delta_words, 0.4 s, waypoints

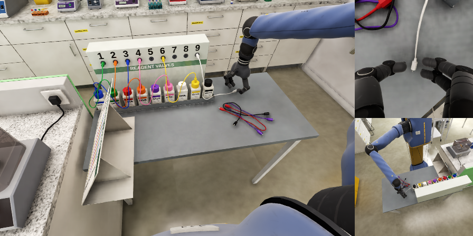R 344 675 788, 1 100 0, -58 1 81, 31, tips 0 -27 159, 15 26 160, -15 26 160. Base. Camera 1507, 0 77 64, 100 0 0

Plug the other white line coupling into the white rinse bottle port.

R left 2 down 2 away 1 tipaway 0t500500500i500501500m500500500 B500500500
